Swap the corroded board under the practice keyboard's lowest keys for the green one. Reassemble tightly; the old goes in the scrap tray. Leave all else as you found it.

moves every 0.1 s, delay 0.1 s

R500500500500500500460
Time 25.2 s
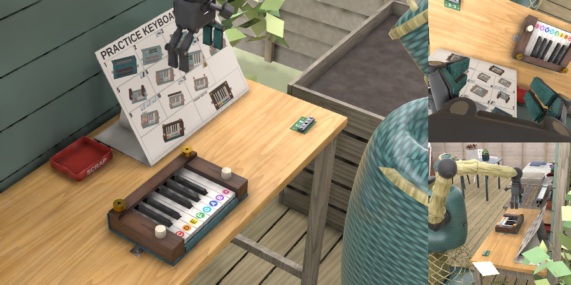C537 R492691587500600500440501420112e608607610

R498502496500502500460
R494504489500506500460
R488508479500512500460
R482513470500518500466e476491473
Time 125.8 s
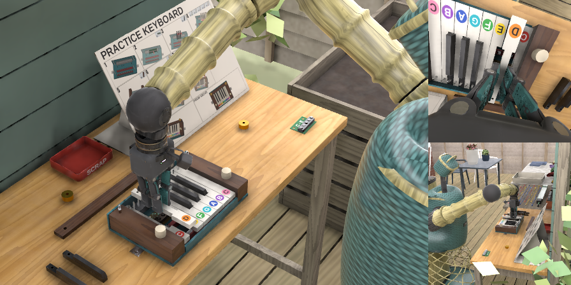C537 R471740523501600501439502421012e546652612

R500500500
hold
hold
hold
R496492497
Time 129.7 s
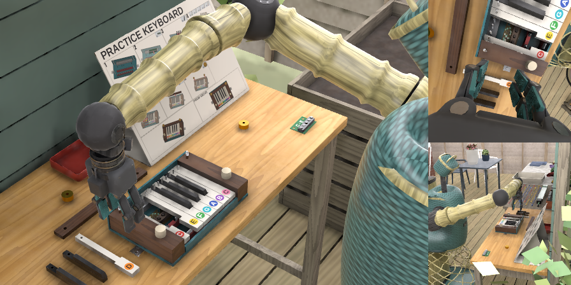C537 R457732505508599510591497458055e526669595

R520489504499451492500e501508509
R520490504498452492500e501509509
R520492505498452491500e505497506
R521492505498452490500e507489504
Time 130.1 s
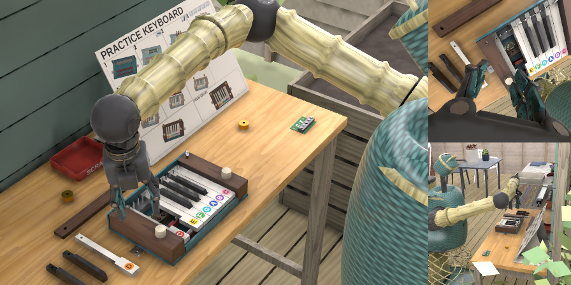C537 R465728506510599513597487520055e526672599

R522493504497452490500e506492505
R522496504496452490500e508490506
R522499506496452489500e507491506
R522500505496452489500e507490505
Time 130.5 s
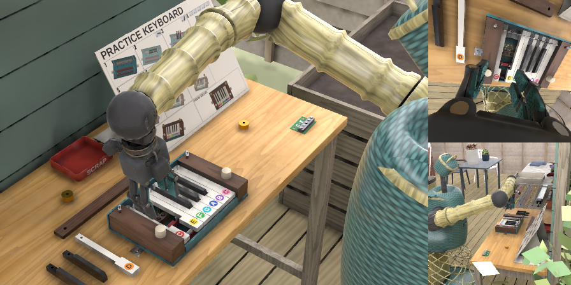C537 R476725509514597518549478584055e530666602

R521504504496453488500e503501506
R519509504495453488500e500512508
R516513504495454488500e501505505
R512516503495455488500
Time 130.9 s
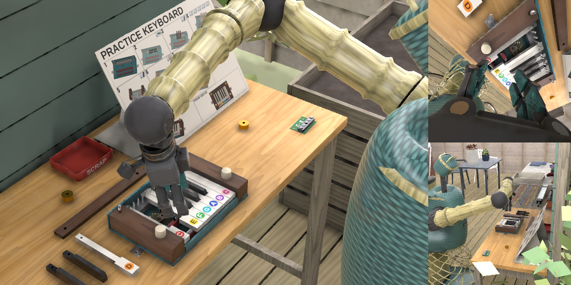C537 R483728511516596521487481597055e531668604

R510519501495455487500
R505520501494458487500e495510499
R502517501495464489500e496505497
R502509499497478493500e497505498
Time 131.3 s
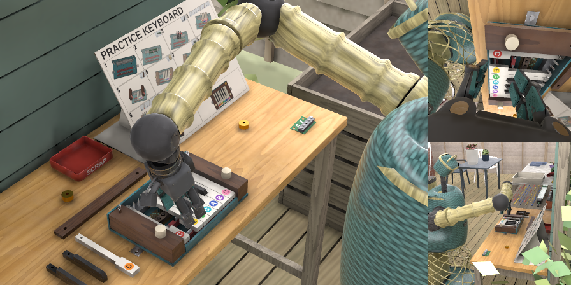C537 R486736512519595525429496570055e530672605

hold
hold
hold
hold
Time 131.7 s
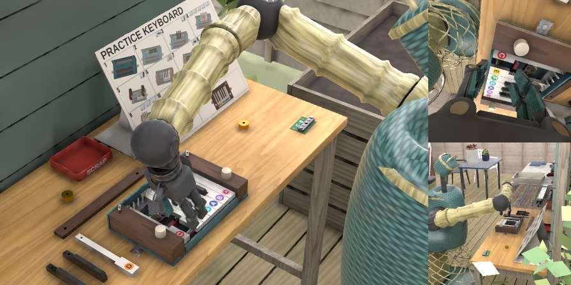C537 R487738511520595526420500560055e529673604

hold
R499502500499500501500
R499504499
R500508500499500500500
R500512500
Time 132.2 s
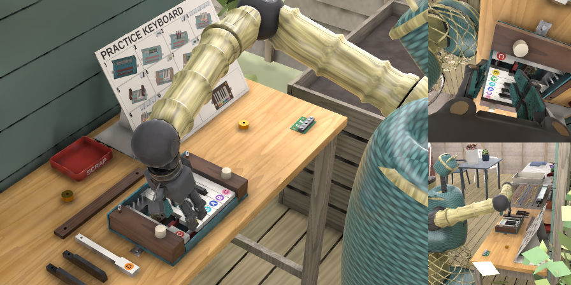C537 R486739511519595525420500560055e529674605

R500513500
R500512500
R500508500e498507501
R500504500
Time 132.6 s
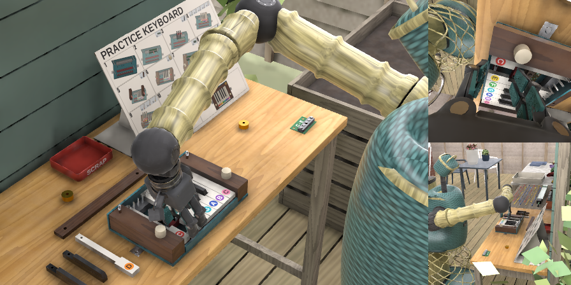C537 R486745511519595524420501560055e528677605

hold
hold
hold
R500500500500500500460
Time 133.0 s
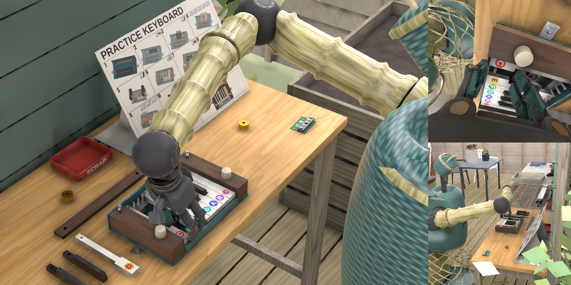C537 R486745511519595524420501560055e528677605

R500500500500500500460
R500501500500500500460
R500501500500500500490
R500501500500500500490
R500501500500500500490
hold
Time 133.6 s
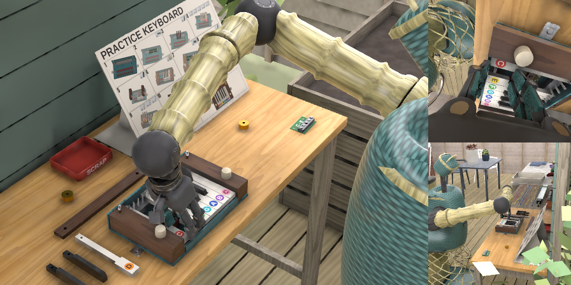C537 R486745511519595524420501560047e528677605

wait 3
R500499500
R500497500
R500494500
R500490500
R500488500
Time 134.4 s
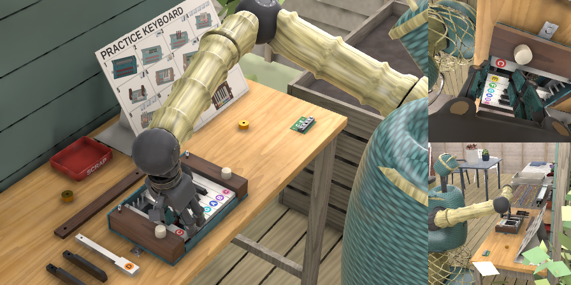C537 R486743511519595524420501560047e528676605

R500488500
R500489500e501496499
R500489499e501497499
hold
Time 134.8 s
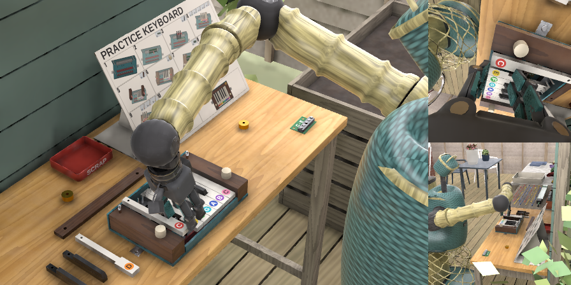C537 R486738511519595524420501560047e529674605

R500498500
hold
hold
R503497505502509503500
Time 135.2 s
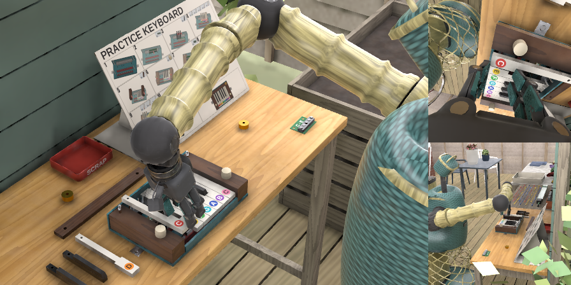C537 R486737511519595524420501560047e529673605

R507495511504519505500
R509494514505525506500e513484510
R509494514505526506500e513485510
R509494514506526506500e514483509
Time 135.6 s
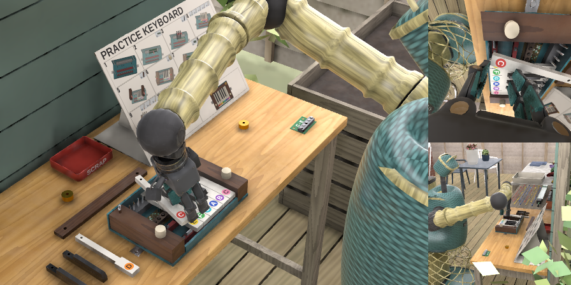C537 R489735516519595524441492580047e533668608

R509493514506526507500e516482509
R509494514505526507500e516482508
R509494515505527507500e517481508
R509494515505526506500e517481508
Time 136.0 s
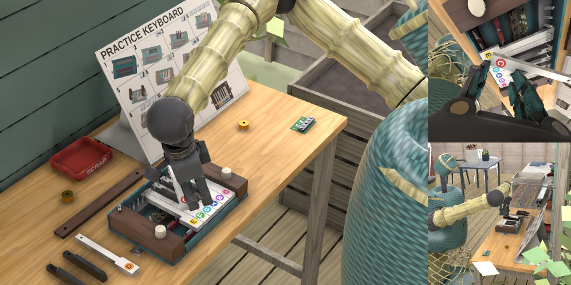C537 R493733523519595525483479596047e541659613

R509493514505526506500e517481507
R509494514506526507500e518481506
R509494514506526507500e518482505
R509494515505526506500e519481505
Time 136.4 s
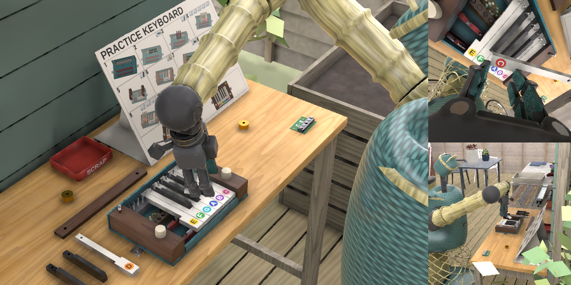C537 R497731529519595525518472594047e547653615

R509494515505527506500e519481505
R509494514506527507500e519481504
R509494514506526506500
R509494514505526506500
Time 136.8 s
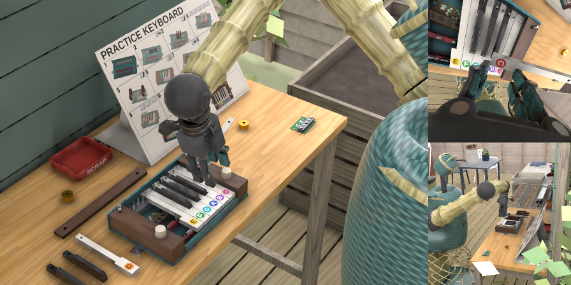C537 R501728536519595525560469573047e557643617

R509494515505526507500e520482502
R509494515506526507500e520483502
R509494515506526506500e520483500
R509494514506526506500e520482499
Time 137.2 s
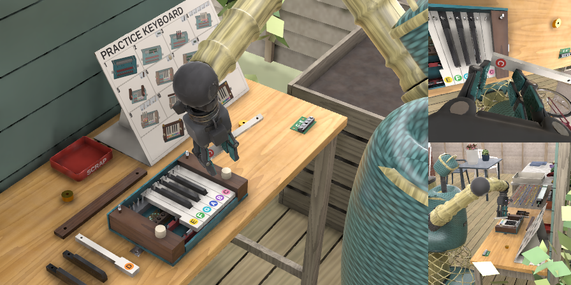C537 R505726542519595525584471546047e564637618

R509494514505526507500e521482499
R509495514505526507500e521483499
R509495514506526506500e520484498
R509495515506526506500
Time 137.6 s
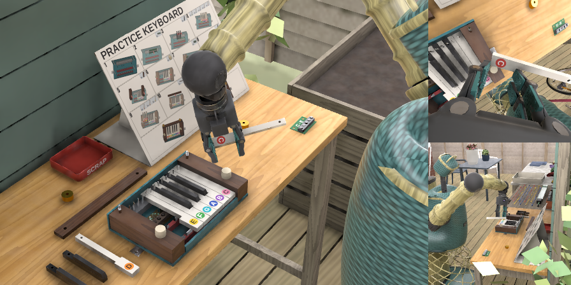C537 R509723548519595525597478507047e573629618

R509494515506526506500
R509494514505526507500
R509495514505526507500e520485496
R509495515506526506500e519487496
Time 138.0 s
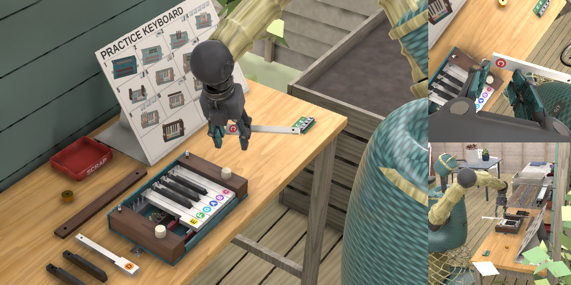C537 R513721555519595525592491463047e585620616

R508496515506526506500e519486494
R509496514506526507500e520485493
R509495514506526507500
R509496515505526506500
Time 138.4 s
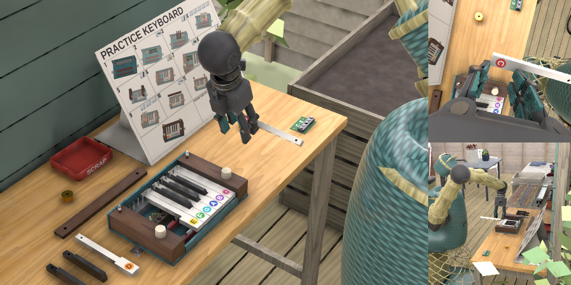C537 R516719561519595525574502433047e591616614

R509496515505526506500
R509496515506525507500e519488491
R509496515506526507500e519488491
R509498515506526506500e518488490
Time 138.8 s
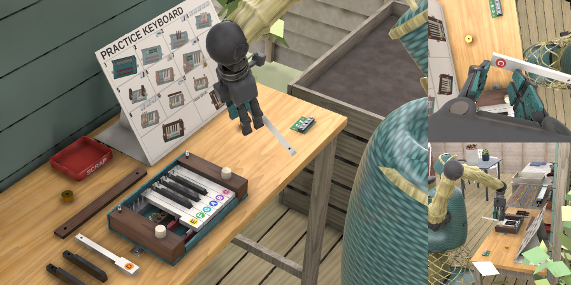C537 R521718569519595525538516409047e602608610

R509498515506526506500e517488488
R509498514506526506500e517487488
R509499515505526507500
R509501515505526507500
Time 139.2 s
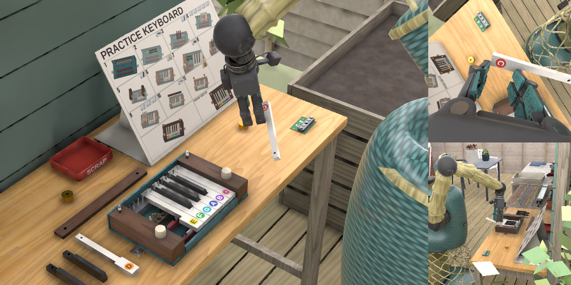C537 R524717575520595525503525403047e608605606

R510501515506526507500
R509502514506526506500e511490484
R508504514506526506500e508491486
R508508514506526507500e505491484
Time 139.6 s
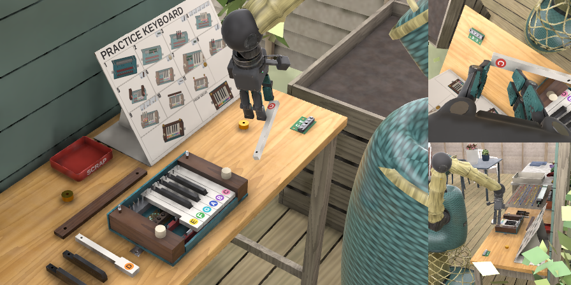C537 R528718581520595525463531412047e614600600

R508510512506526507500
R507512509505526507500
R505514509505526507500e495492479
R504515508506526507500e490493478
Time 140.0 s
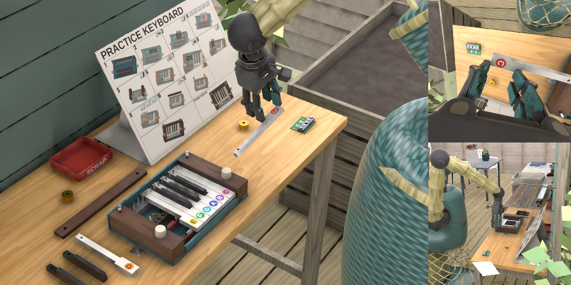C537 R531723587520595525429531437047e615596592

R503516505506526506500e487493476
R502517503506526506500e484494474
R501517502506526507500
R501517502505526507500
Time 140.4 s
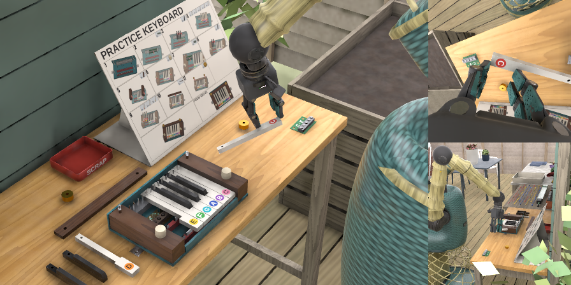C537 R532731589521594525408528472047e609593582

R501517501505525507500
R501518501506526507500e479498472
R500518500506526507500
R500517500506526507500
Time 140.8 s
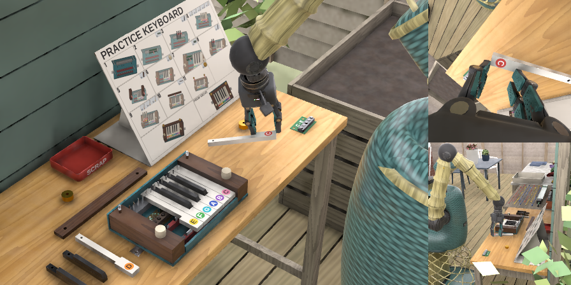C537 R533738590521594525402518512047e600591569

R500517500506526507500
R500517500505525507500e477504474
R500517500505524507500e478505478
R500516500504517505500
